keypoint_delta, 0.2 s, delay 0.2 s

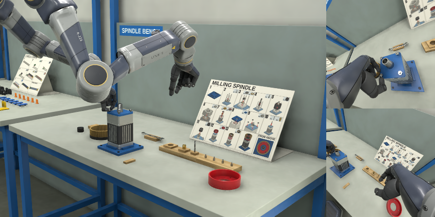R 41 230 1283, -29 94 17, 49 -1 87, 12, tips 15 28 125, 15 66 125, 6 44 74, -10 40 66, -21 39 60. L -221 371 1562, 0 100 0, -35 0 -94, 8, tips 18 -30 106, 18 -64 108, 7 -43 73, -10 -40 65, -21 -40 58. Base. Camera 1382, 0 22 98, 100 -1 0

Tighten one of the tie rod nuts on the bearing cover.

R501500500501501504497501496t500500500i500500500m500500500r500500500l501500500 L500503498513500501487500496t500500500i500501500m500500500r500500500l500500501 B500500500
